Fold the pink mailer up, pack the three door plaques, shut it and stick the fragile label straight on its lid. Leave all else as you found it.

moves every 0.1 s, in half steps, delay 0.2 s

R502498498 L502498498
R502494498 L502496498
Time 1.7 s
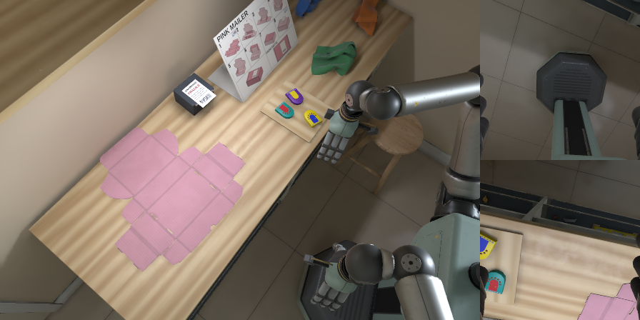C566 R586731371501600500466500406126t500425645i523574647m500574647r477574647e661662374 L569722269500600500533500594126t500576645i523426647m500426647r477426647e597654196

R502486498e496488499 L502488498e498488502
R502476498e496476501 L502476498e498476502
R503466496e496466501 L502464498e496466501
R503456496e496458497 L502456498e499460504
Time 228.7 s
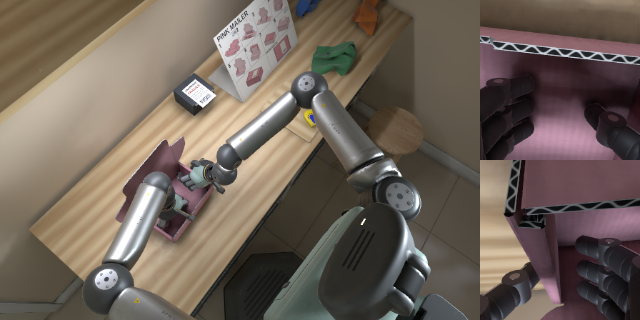C566 R470779358445578530448497415030t500475645i523522646m500523646r477523647e557684382 L456789324501600501449501414045t500531644i523469646m500469646r477469646e442686257

R503478496517502519500
R500486498508502512500 Lm500499501
hold
hold
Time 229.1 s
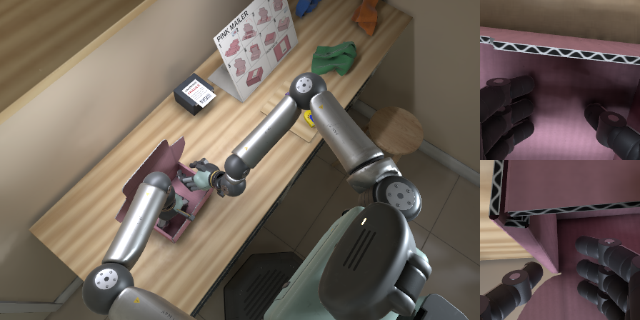C566 R470773357434563542446500416030t500475645i523522646m500523646r477523647e556684381 L456789324501600501449501414045t500531644i523469646m500469646r477469646e442686257

Rt500498500i500507500m500497500r500490500
Rr500482494
Rt500499500r500482493 Li500499501
Rr500483492
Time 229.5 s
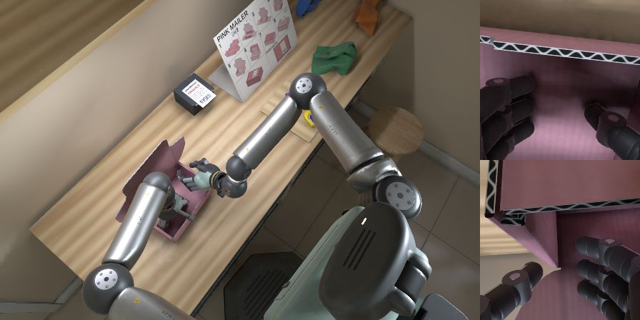C566 R470773357434561543446500416030t500475645i523524647m500522646r477521647e556684381 L456789324501600502449502414045t500531644i523469646m500469646r477470646e442686257

Rr500484491
Rr500485490
Rr500487490
Rr500491491
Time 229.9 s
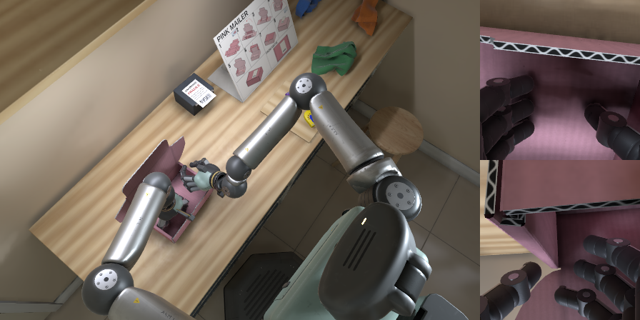C566 R470773357434561543446500416028t500474645i523529646m500520646r477498638e556684381 L456789324501600502449502414045t500531644i523469646m500469646r477470646e442686257

Rr500494492
Rr500496493
Rr500497494
Rr500498494
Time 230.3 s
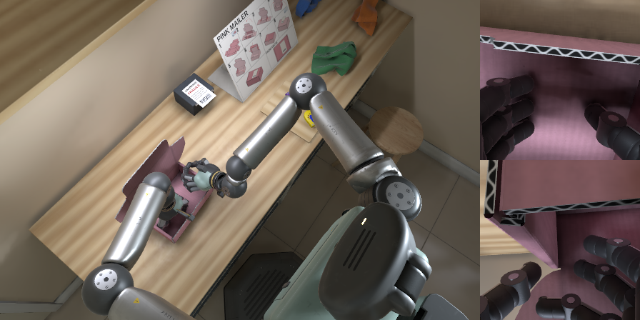C566 R470773357434561543446500416028t500474645i523529646m500520646r477485626e556684381 L456789324501600502449502414045t500531644i523469646m500469646r477470646e442686257

R500500498r500499494
R498510498499500496500
R498522498496500489500
R498526500492500488500
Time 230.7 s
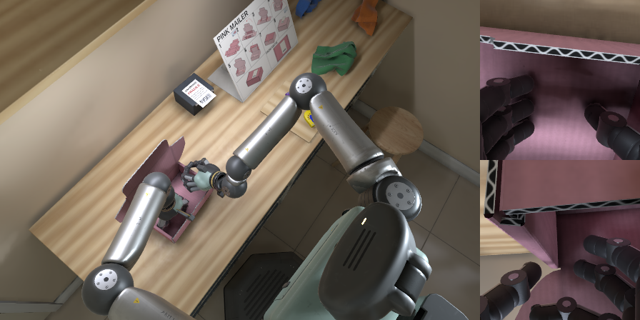C566 R470773357434561543446500416028t500474645i523529646m500520646r477482618e556684381 L456789324501600502449502414045t500531644i523469646m500469646r477470646e442686257

R498526500492500488500
R500524500494500489500
R500520498495500491500
R500516498
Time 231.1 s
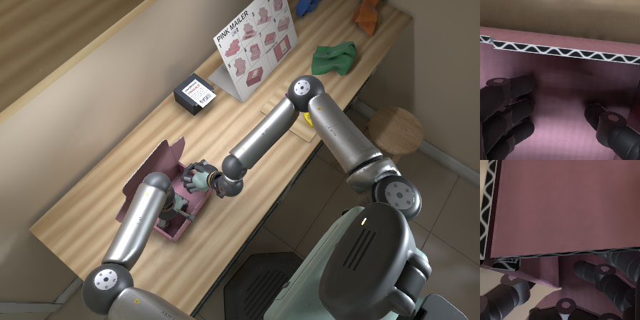C566 R470778357439568540446500416028t500474645i523529646m500520646r477482616e555687381 L456789324501600502449502414045t500531644i523469646m500469646r477470646e442686257

R500514500e494502497
R502518500
R504520501r500501505
Rr500503507
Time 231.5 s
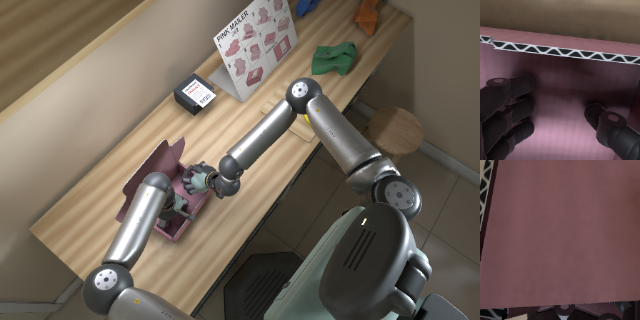C566 R469781357441571538446500416028t500474645i523529646m500520646r477481613e554688380 L456789324501600502449502414045t500531644i523469646m500469646r477470646e442686257

R506518501r500504508
Rr500505509
Rr500507510
Rr500508510
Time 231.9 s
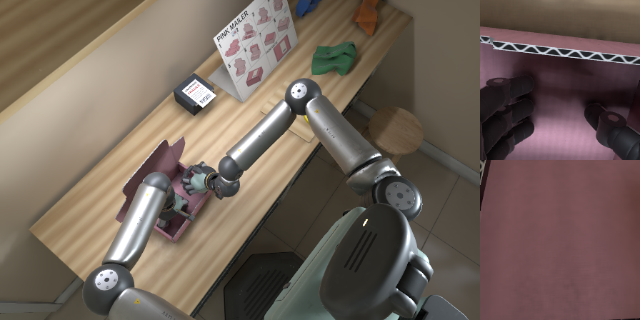C566 R469782357441571539446501416028t500474645i523529646m500520646r477480612e553688380 L456789324501600502449502414045t500531644i523469646m500469646r477469646e442686257

Rr500509511
Rr500509511
R504520501
R504522501
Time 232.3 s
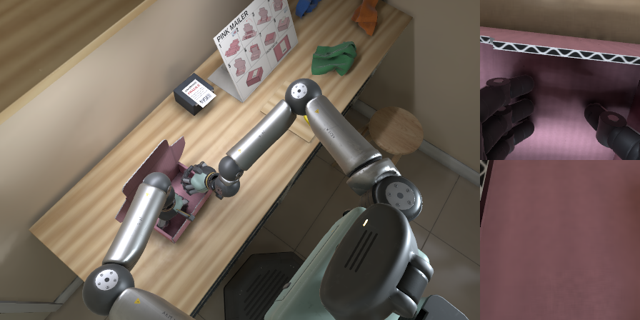C566 R469782357441571539446501416028t500474645i523529646m500520646r477481613e553688380 L456789324501600502449502414045t500531644i523469646m500469646r477469646e442686257

Rr500508510
R504522501496498497500r500507510
hold
R506522501r500506509
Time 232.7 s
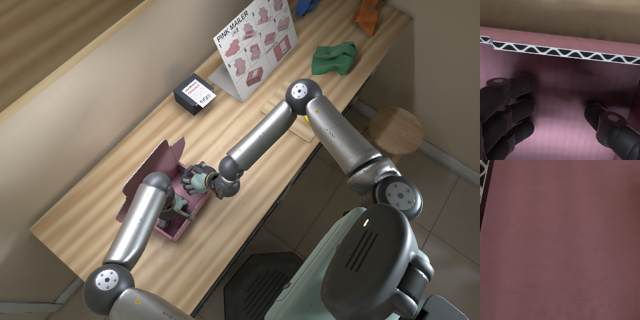C566 R469782357441571539446501416028t500474645i523529646m500520646r477481612e553688380 L456789324501600502449502414045t500531644i523469646m500469646r477469646e442686257

R506520501
R502508498498502498500
R500490498r500505509
R498472500496500497500
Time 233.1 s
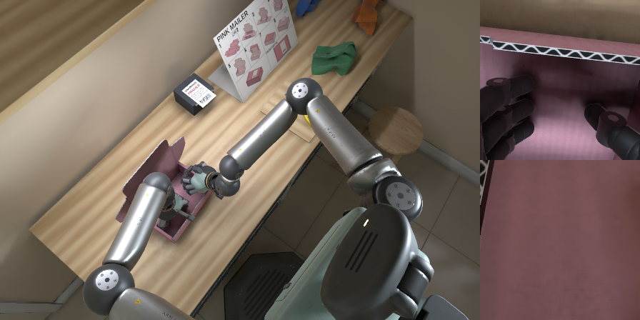C566 R469782357441571538446500416028t500474645i523529646m500520646r477481611e554688380 L456789324501600502449502414045t500531644i523469646m500469646r477469646e442686257

R498452500495500495500r500502506e504470503
R500438498488498488500r500498499e508452503
R505434497483496483500r500496496
R505456497488498488500r500497495
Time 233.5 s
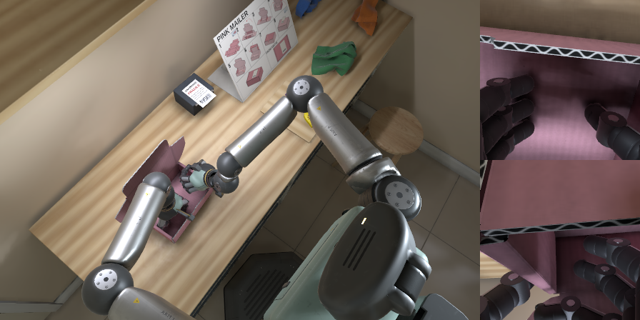C566 R469777357443574537446500416028t500474645i523529646m500520646r477486620e554685380 L456789324501600502449502414045t500531644i523469646m500469646r477470646e442686257

R502484498r500498497
hold
hold
R509494516484496497500t500501500i500499500m500501500r500515518
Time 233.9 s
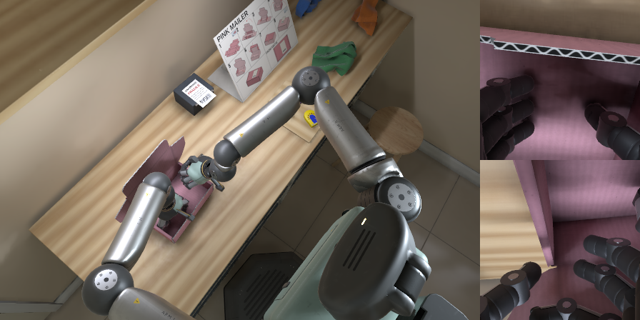C566 R470768356449581529447497415028t500474645i523529646m500520646r477482616e556678381 L456789324501600502449502414045t500531644i523469646m500469646r477470646e442686257

R519488532468490495500t500504500i500495500r500539530
R521486542463488494500r500536526
R521486540463488494500i500495500
R520486536462488496500i500495500
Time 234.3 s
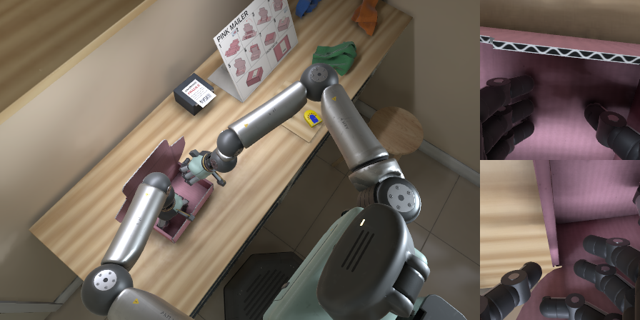C566 R472767359450585519449489414028t500475645i523528646m500520646r477496634e565678385 L456789324501600502449502414045t500531644i523469646m500469646r477469646e442686257

R520488536463490494500t500501500i500499500m500499500r500502501
R522488538463490494500i500497500m500500501r500501500e534504506
R520490536463488494500m500500501e520502503 Le503506505
R517492533463488494500m500501500e504506503
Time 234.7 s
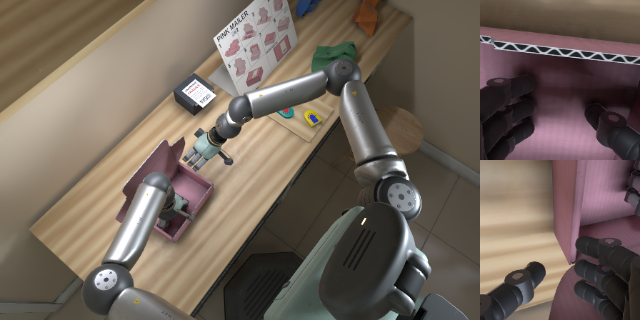C566 R476764367454588490456467417025t500478645i523522646m500521646r477520647e579679390 L456789324501600502449502414045t500532644i523469646m500469646r477470646e442686257

R510494536463492494500m500500499
R496502544464500498500
R480506555465512502500
R465512563469520503500
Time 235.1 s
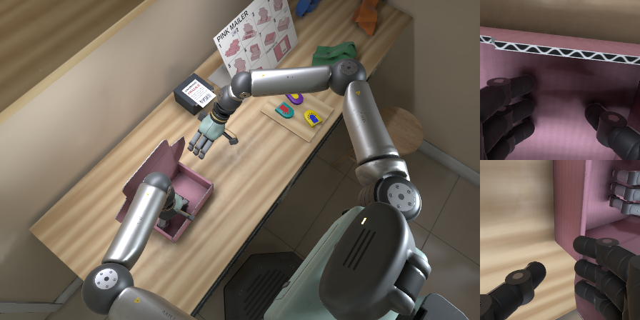C566 R480762375460583463459447426025t500478645i523520646m500521647r477520647e581680390 L456789324501600502449502414045t500532644i523469646m500469646r477470646e442686257

R453514561473524503500
R447508546483530503500
R444504529496536501500
R442500494500530500500
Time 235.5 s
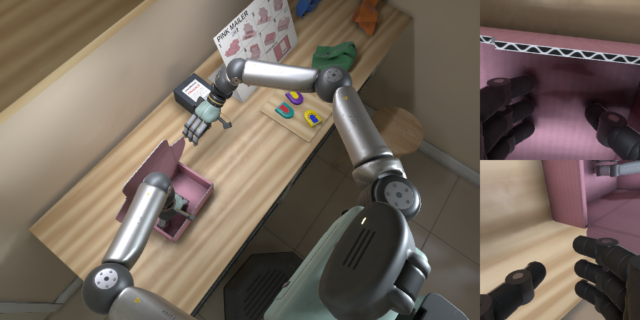C566 R473764388453572449453430446025t500478645i523520646m500521646r477520647e573687388 L456789324501600502449502414045t500532644i523469646m500469646r477470646e442686257

R443498464502520500500
R465498468502510500500
hold
hold
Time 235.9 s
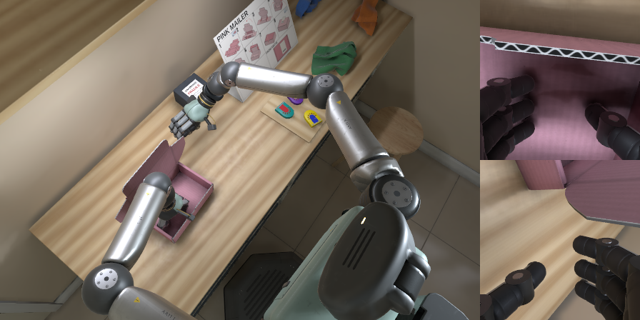C566 R460764388443571458443429458025t500478645i523520646m500521646r477520647e570692387 L456789324501600502449502414045t500532644i523469646m500469646r477470646e442686257

hold
R510500479500486500500
R521500461500472500500
R530498456500466500500
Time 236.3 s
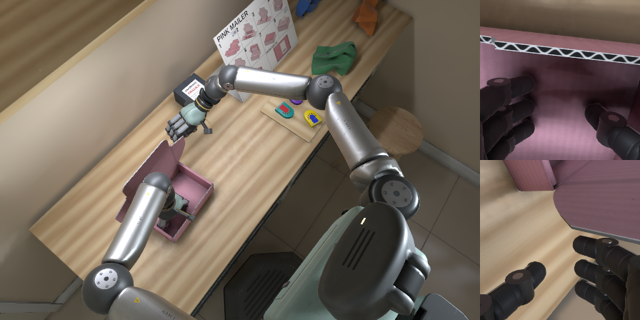C566 R459764387442571459442429459025t500478645i523520646m500521646r477520647e570692387 L456789324501600502449502414045t500532644i523469646m500469646r477470646e442686257

R536498457500464500500e485476495
R535500451500468500500
R533500441500472498500
R535500437500480498500i500503501
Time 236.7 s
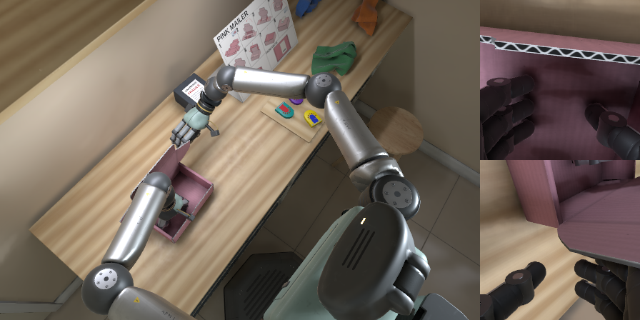C566 R465764378453570447454429447025t500478645i523520646m500521646r477520647e568689387 L456789324501600502449502414045t500532644i523469646m500469646r477470646e442685257

R533498437500488500500i500504501
R515500436i500505501
R486500439i500505501
R458500450i500501501m500501501r500503501
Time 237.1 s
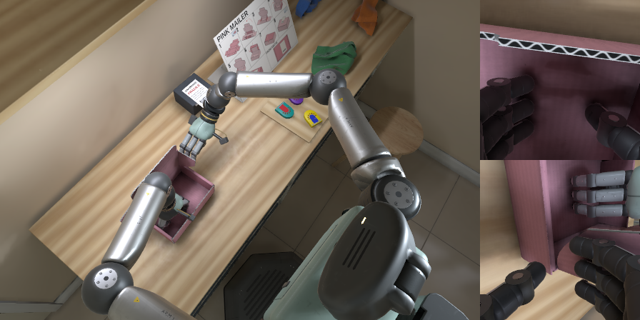C566 R473764366461571441462429440025t500478645i523518646m500520646r477520647e572688388 L456789324501600502448502414045t500532644i523469646m500469646r477469646e442685257

R435500464i500499500r500506502
R436500485r500507502
R447500499r500507502
R471498503r500506501
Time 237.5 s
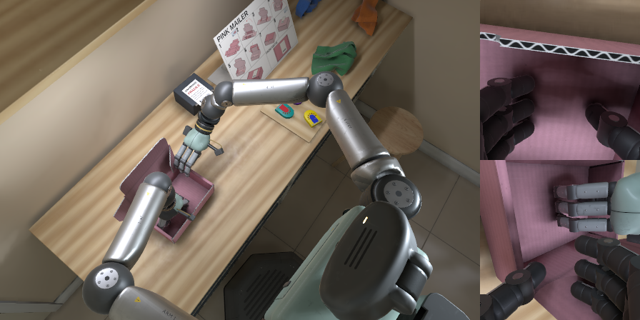C566 R466764357462570440462429441025t500478645i523521647m500521647r477517646e567690386 L456789325501600502449502414045t500532644i523469646m500469646r477469646e442685257

hold
hold
R498498500500500500500
hold
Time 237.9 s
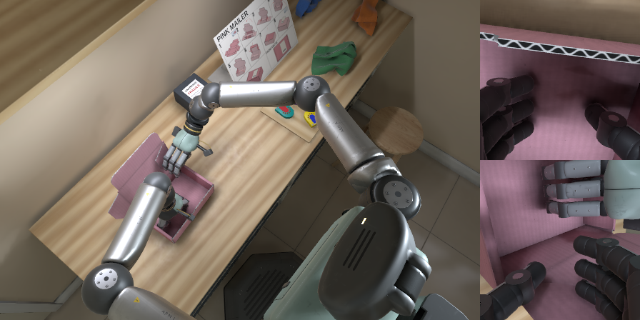C566 R460764357462571440462429440025t500478645i523521647m500521647r477521647e560689383 L456789324501600502449502414045t500532644i523469646m500469646r477469646e442685257

hold
R538496501t500498500i500502500m500502500r500504501
R579492503t500494500i500505500m500505500r500508501e580492530 L501510496
R597488515t500491500i500509500m500508500r500511500e592488532 L506480501
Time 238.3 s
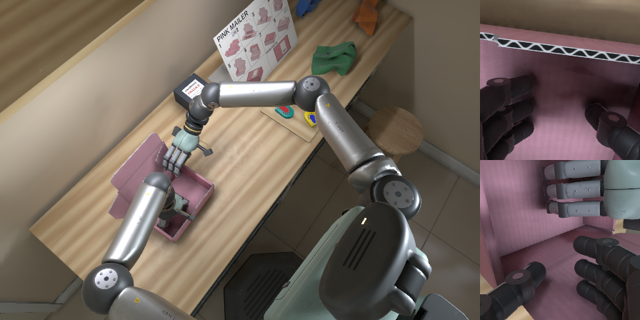C566 R460764357462571440462429440025t500478645i523521647m500521647r477522647e560689383 L456789324501600502449502414045t500532644i523469646m500469646r477469646e442685257

R592484518t500489500i500511500m500510500r500514499e585488523 L509450508
R559486510i500508500r500507499 L505452509t500502501i500499500m500499500r500499500
R520494499r500501499 Lm500499500
Rr500497500 L499496496
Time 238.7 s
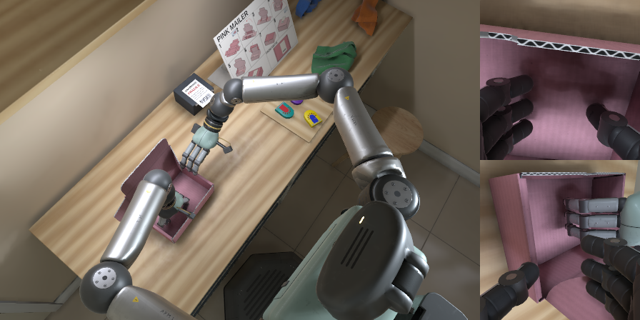C566 R478762359462571441462429440040t500470645i523529647m500528647r477533647e579687390 L457784326501600501449502414047t500533644i523468647m500468647r477468647e442683257

hold
hold
R500496474514500492500r500499500 L501460492509500495500t500498500i500502500m500502500r500502500
R500490451525500484500 L499424484516500491500t500494500i500505500m500505500r500505500
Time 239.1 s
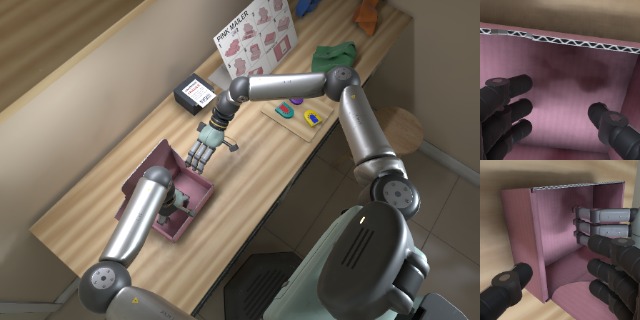C566 R480762360462571440462429440049t500466645i523533647m500532647r477534647e581687390 L457781326501600501449502414049t500535645i523467647m500467647r477467647e442681257

R496486438532500481500 L486416465520500489500t500491500i500509500m500509500r500509500
R494490440532500479500 L473430447520500487500t500489500i500511500m500510500r500511500
R493492444530500479500 L463456435518502487500t500491498i500504499m500504499r500504499
R493494446530500479500 L454476427518502487500t500499500i500501500m500501500r500501500e479502377
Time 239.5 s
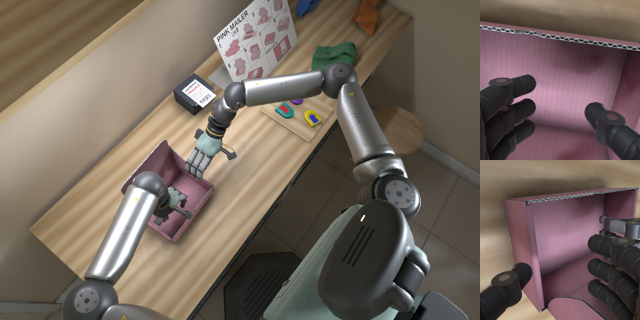C566 R480761352469582452456443431050t500466645i523533647m500533647r477533647e576682389 L456769323506599511449513415041t500530645i523472647m500472647r477472647e437676245

R488500449532500481500 L450488424518500487500t500498500i500502500m500502500r500502500
R478510452529500483500e401466448 L450490424520500489500t500491498i500505499m500505499r500505499
R460534459525500484500e391486437 L449492441526502492500t500480493i500510497m500510497r500510497
R445558468523500486500 L444496458532502491500t500500501i500501500m500501500r500501500
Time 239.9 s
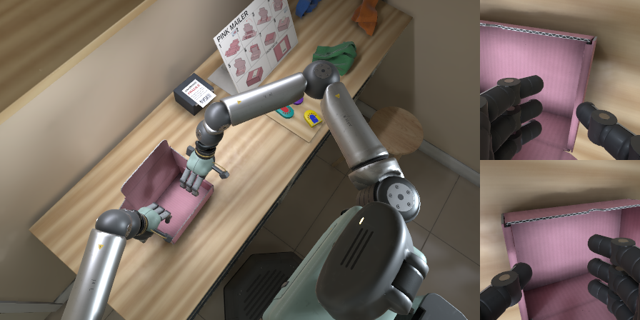C566 R478760341482595473449467420050t500466645i523533647m500533647r477533647e560674383 L446762308516596525451529418029t500524645i523477647m500477646r477477646e432676217

R451580479520500487500 L440502471536502492500t500506502
R469586493518500489500 L439504477536500492500
R484580497516500491500 L433506488529490487500r500498501
R492562501513500494500 L429508500520482481500
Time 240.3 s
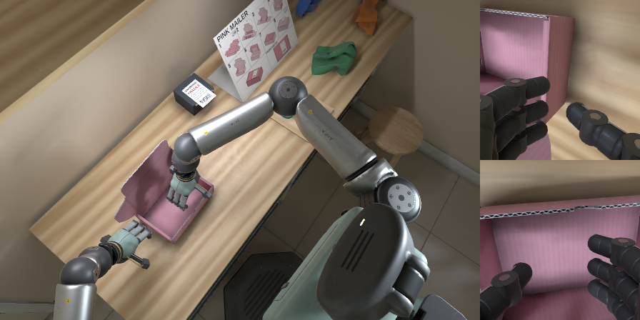C566 R468772335493599490447488416050t500466645i523533647m500533647r477533647e538675369 L434761298522586545452550428018t500517644i523481646m500481646r477481646e435681193

R498544502 L427512512516476478500
R502530502 L428512518514474480500
R504522501 L441506526508470489500
R504520499 L453500537503466496500
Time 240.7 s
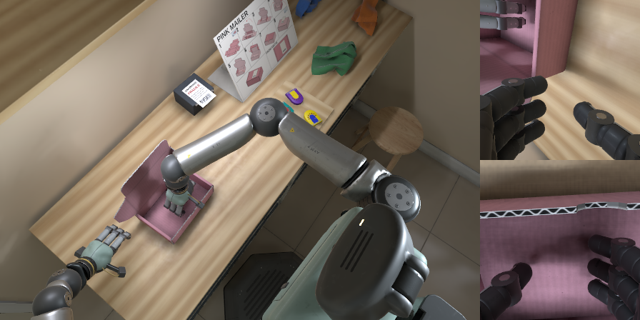C566 R465786335499600499446498416050t500466645i523533647m500533647r477533647e529683360 L417763298526574562468567433024t500521645i523480646m500480646r477479647e436687188

R504514499 L487498553500472502500
Rm500501500 L513500563500482502500e492506533
L515500545500490500500
Rt500500501 L505498517
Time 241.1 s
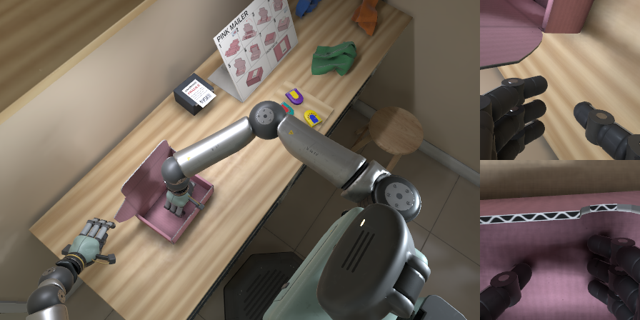C566 R465789335499600499446499416050t500465644i523533646m500532647r477533647e528685359 L408764305515570569486571431024t500522645i523480646m500480646r477479647e435690192

R504514499
Rm500501500
hold
hold
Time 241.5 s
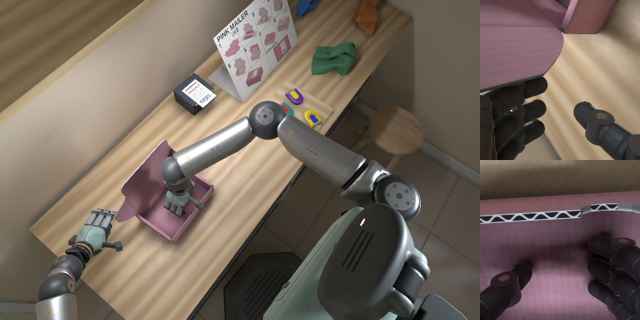C566 R465789335499600499446499416050t500465644i523533646m500532646r477533647e528685359 L409765311512570570489571430024t500522645i523480646m500480646r477479647e434691195

Rm500502500 L503498505
Rr500501500 L505498505
Ri500501501
Rt500500502
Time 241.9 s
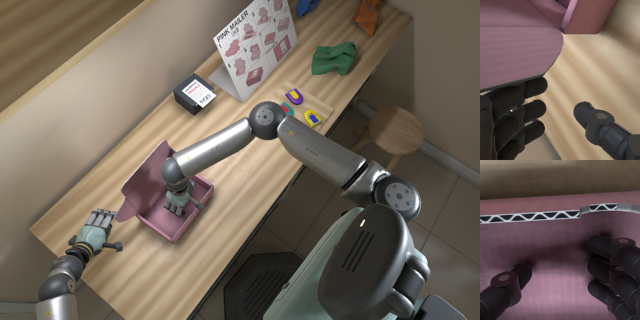C566 R465789335499600500446499416050t500465644i523533646m500533646r477533647e528685359 L409764311512570570489571430024t500522645i523480646m500480646r477479647e434691195

L502498502
Rm500499500
L510498500500506502500
L530498493500520502500
L547498488500530502500
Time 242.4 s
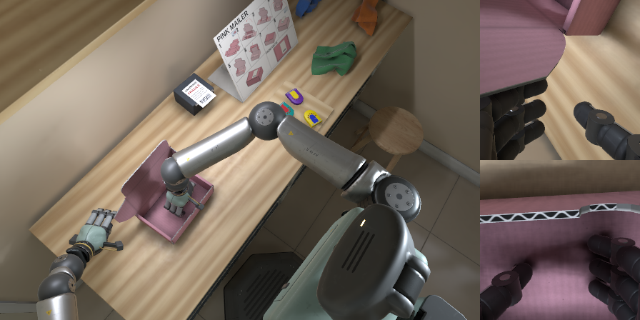C566 R465789335499600500446500416051t500466645i523533647m500534646r477533647e528685358 L410764312512570570489571430024t500522645i523480646m500480646r477479647e434691195

Rt500499501 L554498483500536500500
L556500483500534500500
L563500490500532500500
L568498495500526500500i500498501
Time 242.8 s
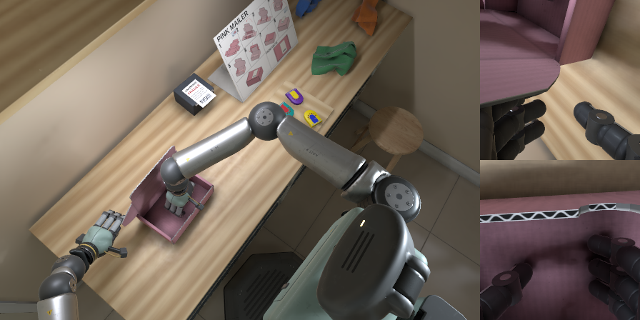C566 R465789335500600500446500416050t500466645i523533647m500533646r477533647e528685358 L418764309524571566475571434024t500522645i523480646m500480646r477479647e434690195

Rt500499500 L572498494498518500500e498492500
Re498504502 L571500500498510500500
L561498521500504500500i500497501
L543500542
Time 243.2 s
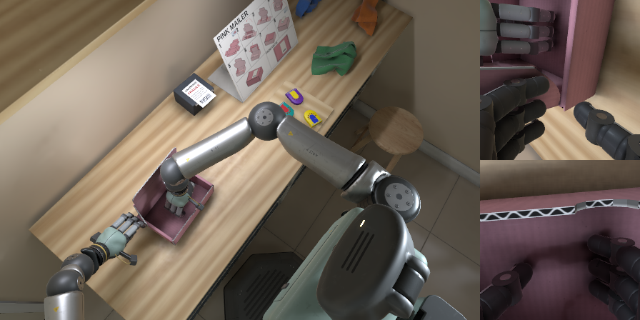C566 R465789335500600500446500416050t500466645i523533647m500533646r477533647e528685358 L432764307536571561463571440024t500522645i523481646m500480646r477479647e434688195

L518500562
Rt500499501i500502501 L496498568i500501500
L482500558r500496501
L479500537
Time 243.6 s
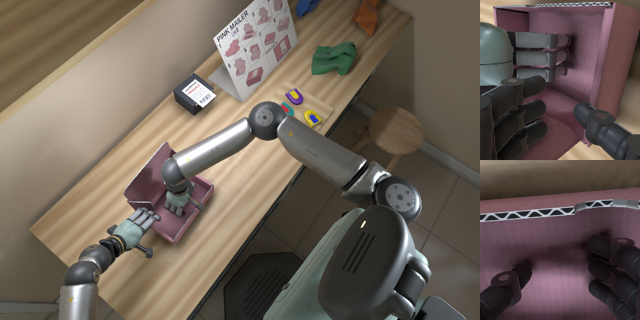C566 R465789335499600500446499416050t500465645i523532647m500533646r477533647e528684358 L441764314538571560462571441024t500522645i523479647m500480646r477482646e433689200

L489498518r500495501
hold
hold
Rt500497501i500503500m500501500r500501500 L518492467r500496501
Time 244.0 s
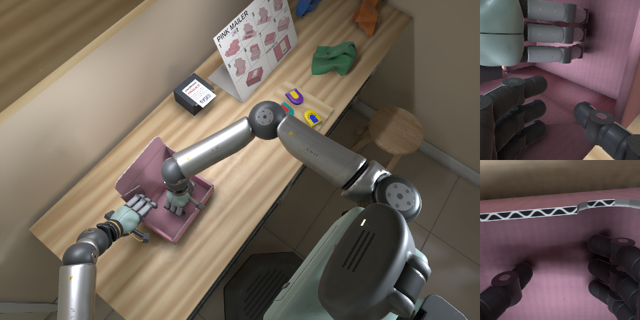C566 R465789335499600499446499416050t500466645i523533647m500533646r477533647e528684358 L437764323538571560462571440024t500522645i523480647m500480646r477481646e432690209

R506508499t500493501i500507500m500504500r500504500 L535486429
R509470493t500488500i500512500m500508500r500508500 L536482409
R514424488t500484500i500514500m500509500r500509500 L529482412498500498500
R522394490495500503500t500492500i500506500 L515484438494494487500r500502500
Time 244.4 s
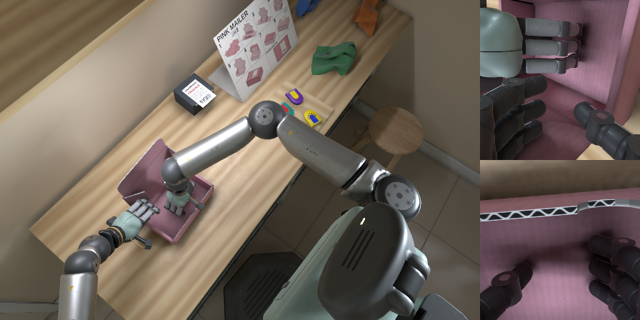C566 R465789335499600499446499416051t500466645i523534647m500534646r477534647e528684358 L441763316537571560462571440024t500522645i523480647m500480646r477477647e433689200

R535398496t500498500i500500499r500503500e535438530 L504488464490486474500
R556420516496502501500t500502500i500498500e550432537 L496490475489482470500e504496489
R573444535i500498500e568444550 L494492477487482469500r500502500
R581466559498500502500e581468559 L492492474487482469500
